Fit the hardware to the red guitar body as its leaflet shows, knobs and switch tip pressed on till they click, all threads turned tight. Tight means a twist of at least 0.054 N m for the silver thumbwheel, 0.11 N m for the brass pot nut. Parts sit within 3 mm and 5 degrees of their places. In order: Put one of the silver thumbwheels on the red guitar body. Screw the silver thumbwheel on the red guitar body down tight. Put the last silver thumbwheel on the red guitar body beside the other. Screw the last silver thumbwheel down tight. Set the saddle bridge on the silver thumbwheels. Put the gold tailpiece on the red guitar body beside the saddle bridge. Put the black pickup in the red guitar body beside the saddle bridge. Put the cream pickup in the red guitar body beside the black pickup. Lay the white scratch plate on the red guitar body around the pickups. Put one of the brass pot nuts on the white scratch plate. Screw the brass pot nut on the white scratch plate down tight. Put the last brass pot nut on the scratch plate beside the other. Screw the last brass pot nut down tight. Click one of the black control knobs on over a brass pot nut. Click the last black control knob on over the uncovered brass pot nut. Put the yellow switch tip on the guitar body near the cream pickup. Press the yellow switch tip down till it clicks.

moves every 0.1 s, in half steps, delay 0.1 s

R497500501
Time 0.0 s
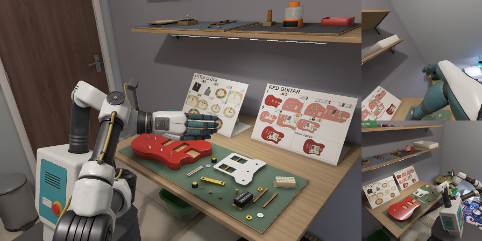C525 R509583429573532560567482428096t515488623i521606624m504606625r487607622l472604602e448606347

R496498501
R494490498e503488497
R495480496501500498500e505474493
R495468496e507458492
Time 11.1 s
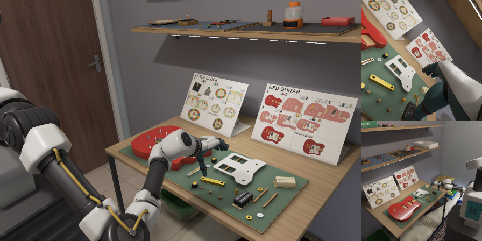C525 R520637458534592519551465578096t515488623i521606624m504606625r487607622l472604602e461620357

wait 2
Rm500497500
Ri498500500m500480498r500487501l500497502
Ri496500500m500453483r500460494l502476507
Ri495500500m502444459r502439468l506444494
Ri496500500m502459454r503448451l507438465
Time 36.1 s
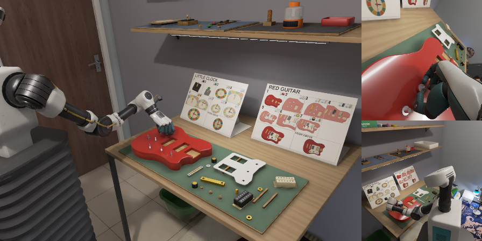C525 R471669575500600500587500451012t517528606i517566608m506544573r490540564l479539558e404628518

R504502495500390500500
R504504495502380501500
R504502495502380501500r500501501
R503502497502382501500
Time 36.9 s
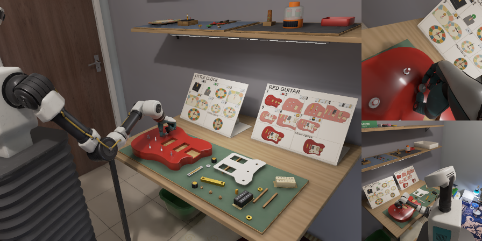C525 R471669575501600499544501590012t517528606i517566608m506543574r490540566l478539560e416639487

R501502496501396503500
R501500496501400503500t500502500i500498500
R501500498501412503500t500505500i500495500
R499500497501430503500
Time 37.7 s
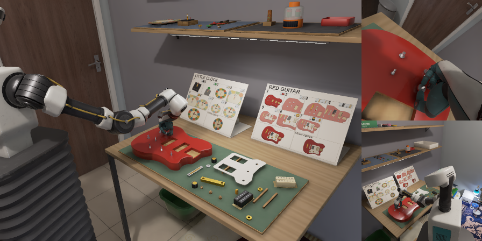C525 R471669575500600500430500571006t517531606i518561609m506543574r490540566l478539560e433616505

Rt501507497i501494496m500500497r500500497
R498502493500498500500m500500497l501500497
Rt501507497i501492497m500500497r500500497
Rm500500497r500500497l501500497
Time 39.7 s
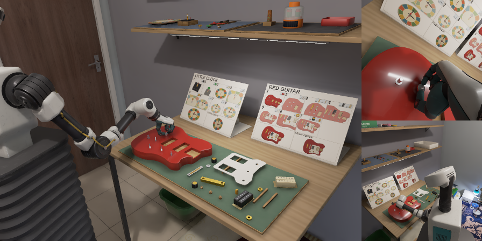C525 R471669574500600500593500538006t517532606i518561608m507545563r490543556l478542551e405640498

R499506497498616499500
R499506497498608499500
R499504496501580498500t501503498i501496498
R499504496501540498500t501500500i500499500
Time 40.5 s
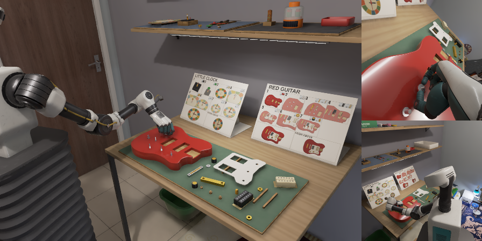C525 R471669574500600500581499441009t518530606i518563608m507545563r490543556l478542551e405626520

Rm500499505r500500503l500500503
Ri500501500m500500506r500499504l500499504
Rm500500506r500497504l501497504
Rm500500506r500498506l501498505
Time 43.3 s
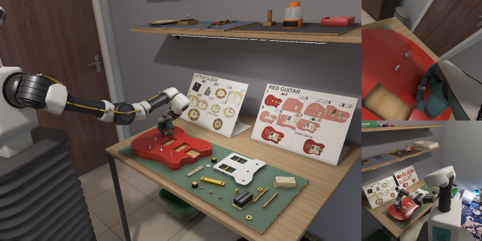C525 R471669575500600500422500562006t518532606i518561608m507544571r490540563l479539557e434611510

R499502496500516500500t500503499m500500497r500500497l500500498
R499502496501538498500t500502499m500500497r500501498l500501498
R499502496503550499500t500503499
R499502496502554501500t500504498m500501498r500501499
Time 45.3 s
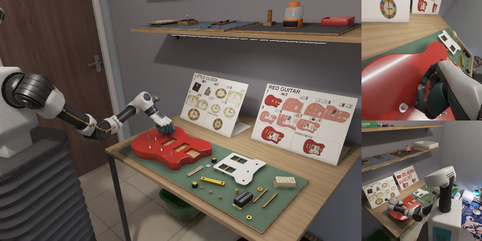C525 R471669574501600501586500449006t518532606i518561608m507545563r490543556l478542551e404628518

Rt500496501i500503500
R500502494t500495501i500504500
Rt500496500
Rt500499500i500502500m500499505r500500503l501498502
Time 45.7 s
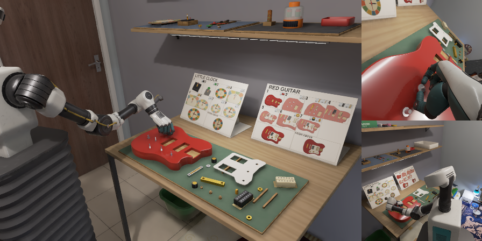C525 R471669574501600500581499441011t518529607i518564608m507545563r490543556l478542551e405626520

Rt500501499m500498507r500499504l500499503
Rt500501500m500499509r500498507l501498506
Rl500499504
R499500496502494501500m500501504r500500503
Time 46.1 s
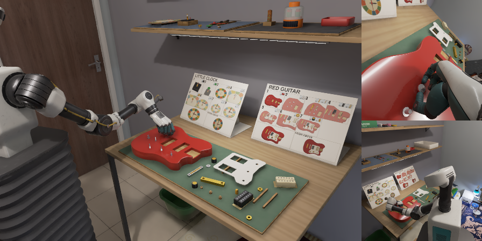C525 R471669574501600500581499441011t518528606i518565608m507543570r490542560l478540554e405626520

R501502496501462503500i499500499r500500502l500500502
R501504496499426502500r500500502
R502504494500400500500
R502502494502388501500r500500502l501500501
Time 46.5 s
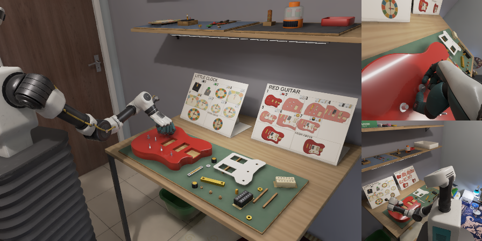C525 R471669575500600500594500466012t518528607i517565608m507544573r490541564l478539558e403632514

R504502495500382500500m500500501r500499501l501500501
R503502497501382498500
R503502497502382501500
R503502497502384501500
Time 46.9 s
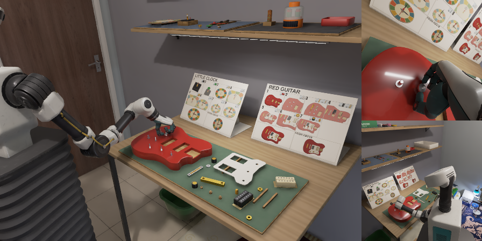C525 R471669575500600499588500547012t518528607i517566607m507544574r490540566l479539559e405641496

R503502497502390501500
R503502497502392501500
R503502499501394503500
R501502498501396503500
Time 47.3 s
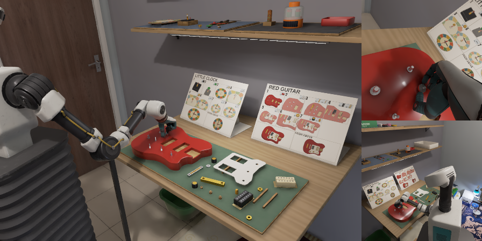C525 R471669575501600500525500597012t518528607i517566607m507544574r490540566l479539559e420637486

R501500498501398503500t500503500i500498501
R501500498501412503500t500505500i501495501
R501498498500430500500i501495500
R499500496500442500500t500501500i501494500
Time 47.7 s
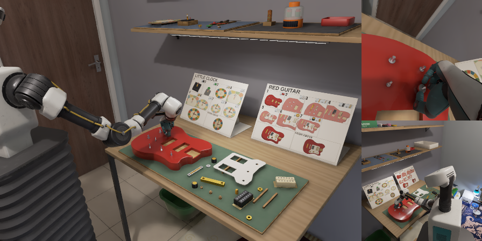C525 R471670575501600500455500589009t518530607i518564608m507544574r490540566l479539559e431625495

R499500496500444500500t500499499i500498499
R499502496499452502500t500502498i501496498m500500498r500500499
R498502495500474500500t500506497i501494496m500500497r500500497l500500497
R498500495500492500500t500507497i501493496
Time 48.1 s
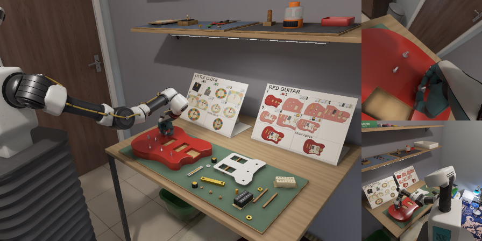C525 R471669575500600500424500565007t518530606i518561608m507544574r490540566l479539559e433613509

Rt500506497m500500497r500500497
Rt500505498i501494497m500500497r500500497l501501498
R499502496500510500500t500501499i501497498m500500497l501501498
R499502496500530500500m500500497r500500497l500501498
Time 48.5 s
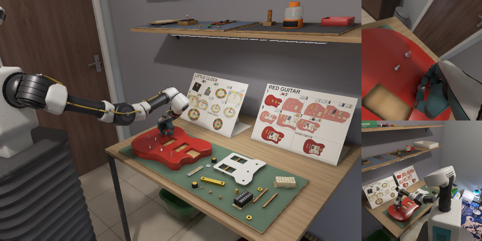C525 R471669575500600500422500562006t518531606i518561608m507544570r490540562l479540556e434611510

R499502496500548500500i501496498m500500497r500501497l500500498
R500502494502554501500t499502499m500500497l500500498
R500502494502562501500m500500497l500501498
R500504494500578500500t500503498i500495497r500501498
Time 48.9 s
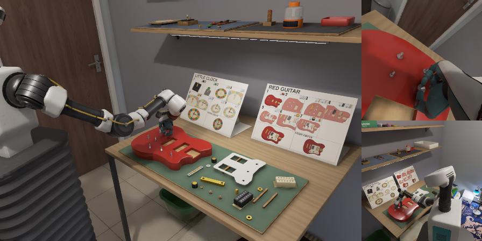C525 R471669575501600500443501582007t518531606i518561608m507544566r490541559l479541553e432622499

R502504494500592500500t501504498i501494497m500501498l500501499
R502504494502602501500t501505497i501493496m500501498
R501504496502604501500i501492496r499501499l500500499
R499504496502608501500t501505497
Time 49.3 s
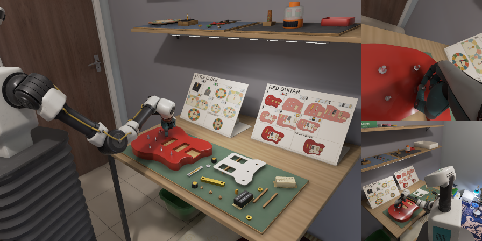C525 R471669575500600499502501600007t517532606i518562608m507545564r490541557l478542552e425633487

R500504494501610498500r499501499
R500504494501614498500r500501499
R499504496500616500500
R499504496500620500500
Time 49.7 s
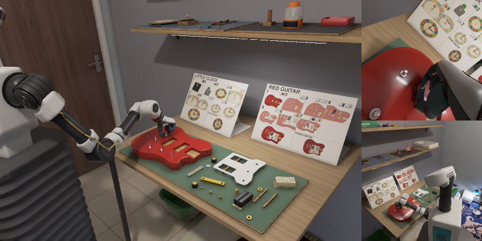C525 R471669575500600500573500568007t519532606i518562608m507545563r490542556l478542551e410641491

R499504496498622499500
R499504496498620499500
R499504496498614499500
R499502496498602499500t499504498i501493496
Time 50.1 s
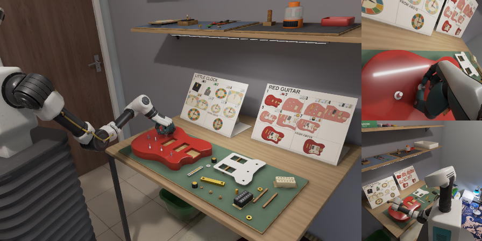C525 R471669574500600501599500487007t519532606i518562608m507545563r490543556l478542551e402636509

R499502496498570499500t500502500i501497499
Rt500499500i500501500
R500502494t501497500i500503500
Rt500496501i499504500
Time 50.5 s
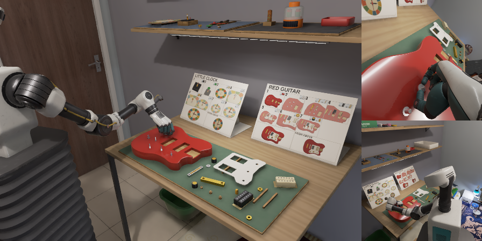C525 R471669574501600500581499441007t518532606i518562608m507545563r490543556l478542551e405626520

Rt500497500
R499500496500502500500m500499505r500498503l500499501
Rt499500500m500498507r500498506l501498505
R499502496500498500500m500498507r500499505l500499504
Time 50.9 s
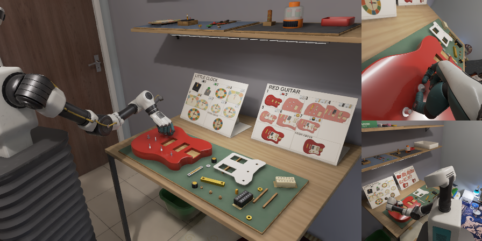C525 R471669574501600500581499441012t519528606i517566608m507545564r490542556l478541551e405626520

R501504496499468502500m499500506r500499503l500499503
R501504496501430503500m499500505r500500502l501498503
R502502494502404501500r500500502
R503502492500390500500m500500502r500500502l501499503
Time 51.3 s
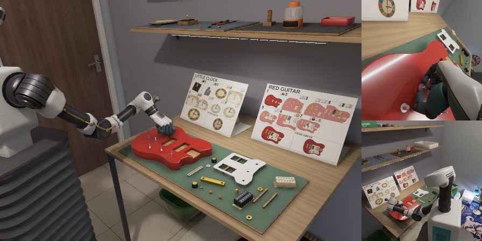C525 R471670575500600500593500462012t518528606i517566608m506543572r490540562l478539556e403631515

R504502495500384500500r500500502
R505502498502380501500r500500502
R505502498502382501500r500500502l500501501
R503502497502384501500r500500502
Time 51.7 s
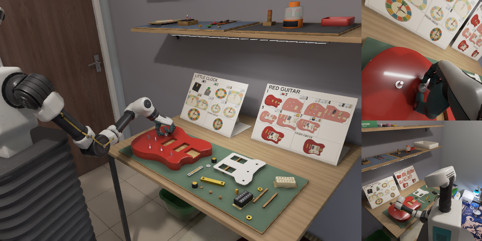C525 R471669575500600499590500544012t518528606i517566608m506543574r490540564l479538558e405640497

R503502499502388501500
R501502498502392501500
R501502496502396501500
R501502496501396503500
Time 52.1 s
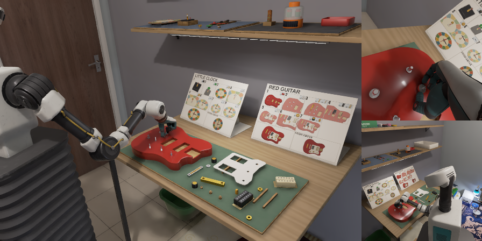C525 R471670575501600499529500596012t518528606i517566608m506543574r490540566l479539559e419637486

R503500497501396503500
R501500498501408503500t500505500i501494499
R501500498499426502500
R499500497500442500500
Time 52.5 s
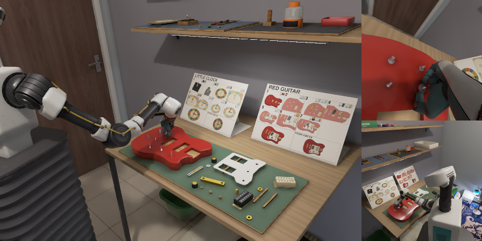C525 R471670575501600500458500591010t518529606i517565608m506543574r490540566l479539559e430626494

R499500496500446500500t500498500i500499500
R499500496500450500500t500501498i501497498m500500499r500500499
R498500495500468500500t500504497i501494497m500500497r500500497l500500498
Rt500507497i501493496l501500497
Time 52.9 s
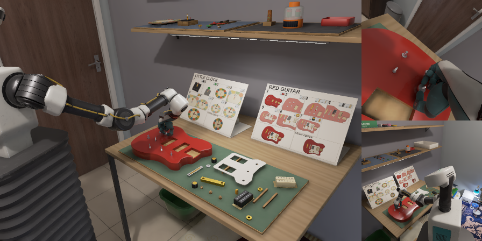C525 R471670575501600500425500567007t518530606i518562608m506543574r490540566l479539559e433614508

Ri501494497m500500497r500500497
Rt500507497i501492497m500500497r500500497l501501497
R499502496500504500500t501507497m500500497r500500497
R501504496500524500500m500500497r500500497l500500498
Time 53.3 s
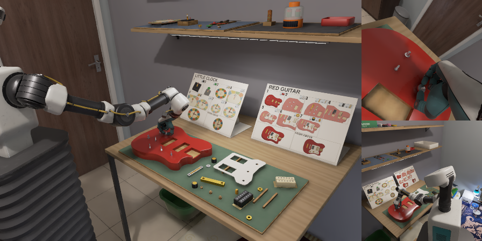C525 R471669575501600500422501563006t517531606i518561607m506543570r490540562l479539556e433612509

R501504496500544500500m500500497r500500497l500500498
R500504494501554503500m500500497l500500498
R502506494501558503500m500500497r500501497l500501498
R502506494502574501500
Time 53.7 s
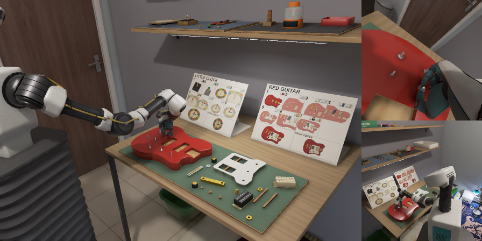C525 R471669575500600500440501580006t517531607i518561608m506543566r490540559l479540553e432621501

R502506494500592500500m500501498l500501499
R502506494500602500500
R502506494502606501500r499501499l500501499
R500506494502608501500
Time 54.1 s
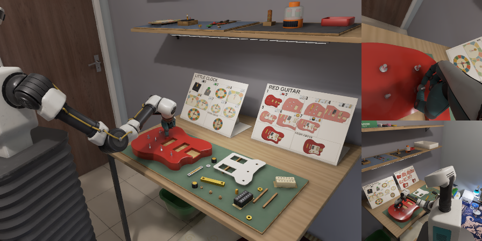C525 R471669575500600499497501600007t517531607i518561608m506544564r490541557l478541552e425633488

R500506494500612500500
R500506494500614500500
R500506494500618500500
R500506494498620499500
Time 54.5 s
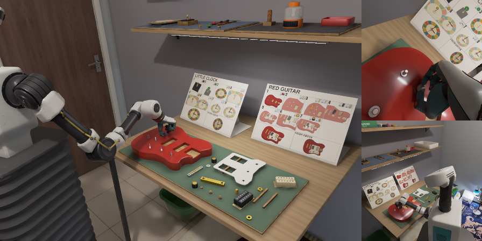C525 R471669575499600500570500571007t517531607i518561608m506544563r490542556l478542551e411640491

R499506496498622499500
R499506496498620499500
R499506496498614499500
R498506495498606499500i501493497m500501499r500501499
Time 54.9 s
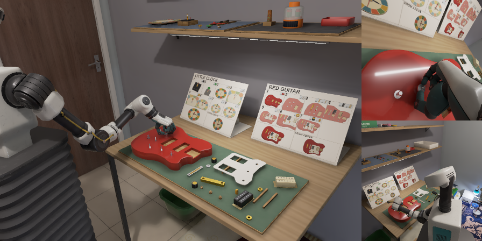C525 R471669574499600500600501492007t517531607i518561608m506544563r490542556l478542551e403636508

R498504495498578499500t501504498i501496499r500501500
R500504494500536500500t501500500i500500501m500499500r500499500
R500504494500510500500t501497500i500502500m500499501r500499500
Rt500496500i499504500
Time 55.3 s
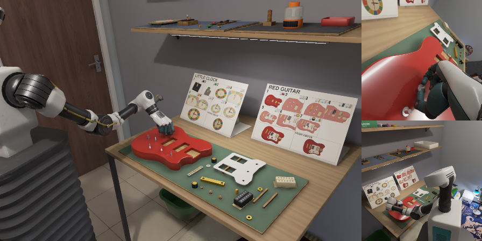C525 R471669574500600500581500442007t517531607i518561608m506545563r490542556l478542551e405626520

hold
Rm500500502r500500502l500499501
Ri500501500m500500506r500501504l500499504
Rt500501500r500499504l500499503
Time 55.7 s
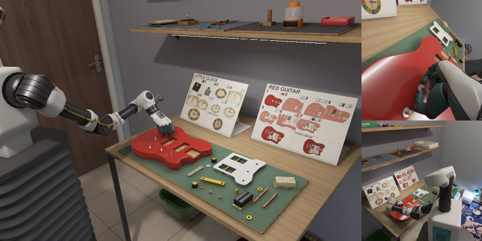C525 R471670574500600500581500441012t517527607i517565608m506544564r490541556l478541551e405625520

R499502496m500500506r500499503l501499505
Rm500500505r500497504
R499502496502476501500m500500504l500500503
R501502496502438501500m500500503r500499503l500500502
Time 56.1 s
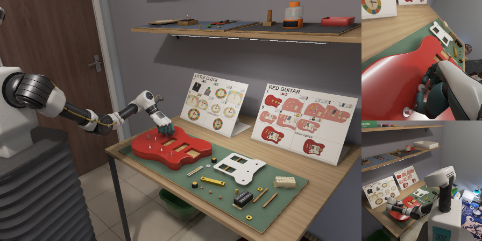C525 R471670574500600500581500441012t517528607i518566608m506544571r490540561l478540556e405625520

R502504494500408500500l500500502
R502502494500392500500
R504502495500384500500r500501501
R504502495502382501500r500501501l501499501
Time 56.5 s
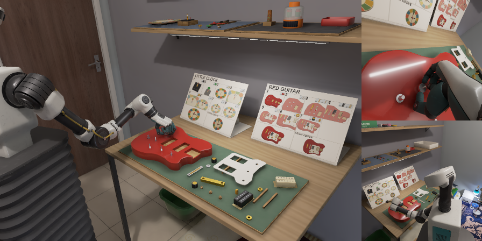C525 R471670575500600500600500498011t517528607i518566608m506544574r490539564l478540559e402637507

R503502497502382501500r500501501
R503502497502384501500r500501501
R503502497502388501500r500500501
R503502497502390501500
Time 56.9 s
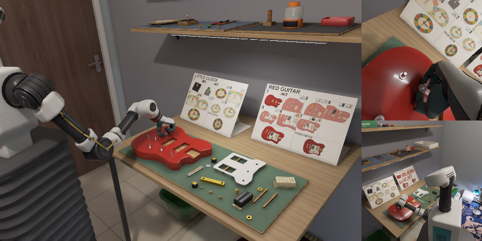C525 R471670575500600499567501574011t517528607i518566608m506544574r490540565l479539560e411640491

R503502499501394503500
R503502499501396503500
R503500499501398503500
R501500496501406503500t500505500i500495500
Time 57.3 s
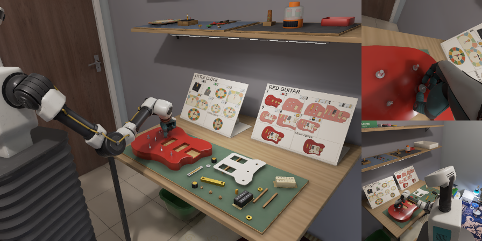C525 R471670575501600499495501600011t517528607i518566608m506544574r490540566l479539560e425633488

R499500497501424503500
R499500496502442501500i500495500
R499500496502448501500t500498500i501495500
R499502496500448500500t500499499i500498499
